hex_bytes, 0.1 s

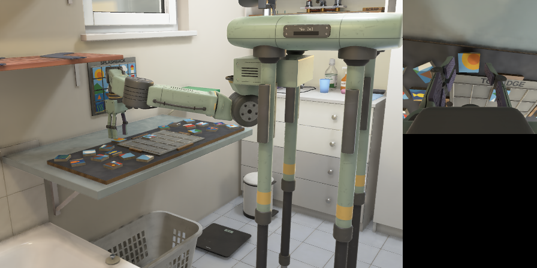R -358 434 1630, 0 100 1, 53 -1 85, 60. Base. Camera 490, 0 26 96, 100 2 0

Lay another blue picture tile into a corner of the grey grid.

7FE7FC84D81980181D80F800800800
